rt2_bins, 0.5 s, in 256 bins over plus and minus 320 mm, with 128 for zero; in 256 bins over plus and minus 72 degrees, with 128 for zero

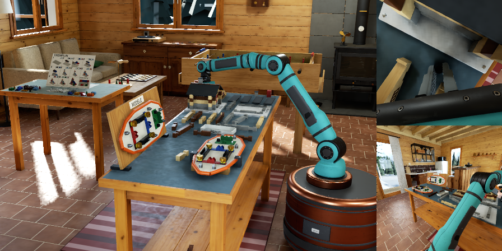R 696 -595 16, -7 27 -96, 96 27 0, 15. Base. Camera 1210 2408 735, -12 -95 -28, -99 12 0

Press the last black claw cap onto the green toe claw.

0 122 124 156 128 128 127 255 128 128 128
